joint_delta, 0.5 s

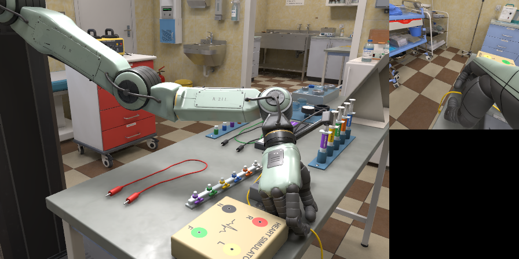R joints -25 54 39 -45 -80 115, 858 195 3, 47 6 -88, 20 -98 4, 12, tips 22 34 129, 23 79 131, 8 52 90, -13 49 80. Torso joints 498. Base. Camera 1053 -318 375, -66 68 -33, 72 70 1

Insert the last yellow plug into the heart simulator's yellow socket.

R500500495504503510490t500505500i500490500m500500499r500500499 B500500500
